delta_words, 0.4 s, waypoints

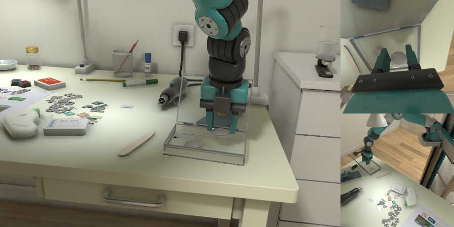R 125 278 685, 5 98 20, 97 0 -25, 40. Camera 1076, 1 35 94, 100 -3 0

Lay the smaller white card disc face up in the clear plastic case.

R right 1 down 3 tipaway 0 close 1
